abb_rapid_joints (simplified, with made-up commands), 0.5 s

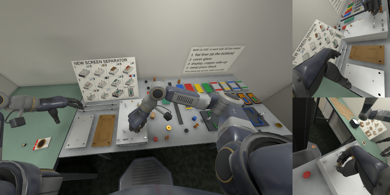R joints 31 68 -87 107 96 -73 -47, 302 11 120, -1 0 -100, -50 87 0, 9, tips 15 33 124, 24 55 125, 6 58 125, -10 43 56, -22 42 51. L joints 88 58 -61 101 88 -95 -44, 391 360 173, 0 0 -100, -64 77 0, 96, tips 15 12 123, 21 -106 124, 4 -106 125, -13 -107 122, -28 -104 102. Torso joints 567. Base. Head -6 52. Camera 108 -6 622, 62 -6 -78, -10 -99 0
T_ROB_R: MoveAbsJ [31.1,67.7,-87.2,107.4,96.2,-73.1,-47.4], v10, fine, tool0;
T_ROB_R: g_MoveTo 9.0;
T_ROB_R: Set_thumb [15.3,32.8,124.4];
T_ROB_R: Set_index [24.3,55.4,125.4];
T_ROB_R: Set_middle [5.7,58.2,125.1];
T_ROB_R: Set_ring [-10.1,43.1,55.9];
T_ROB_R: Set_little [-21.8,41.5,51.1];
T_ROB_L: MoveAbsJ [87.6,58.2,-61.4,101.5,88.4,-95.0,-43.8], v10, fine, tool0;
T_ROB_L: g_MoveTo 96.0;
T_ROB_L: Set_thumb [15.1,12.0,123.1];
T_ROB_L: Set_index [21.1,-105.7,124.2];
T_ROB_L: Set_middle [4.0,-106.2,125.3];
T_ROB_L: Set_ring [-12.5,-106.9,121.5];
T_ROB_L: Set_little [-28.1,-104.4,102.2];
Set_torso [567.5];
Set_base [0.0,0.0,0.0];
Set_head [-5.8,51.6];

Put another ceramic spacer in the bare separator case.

T_ROB_R: MoveAbsJ [32.1,64.8,-91.6,105.8,93.2,-70.3,-50.3], v80, fine, tool0;
T_ROB_R: g_MoveTo 0.0;
T_ROB_R: Set_thumb [16.5,41.1,122.2];
T_ROB_R: Set_index [23.0,50.4,123.6];
T_ROB_R: Set_middle [5.7,55.0,123.7];
T_ROB_R: Set_ring [-10.2,43.4,55.7];
T_ROB_R: Set_little [-21.4,41.5,51.1];
T_ROB_L: MoveAbsJ [87.6,58.1,-61.5,101.5,88.3,-95.0,-43.9], v10, fine, tool0;
Set_base [-0.2,0.0,0.0];
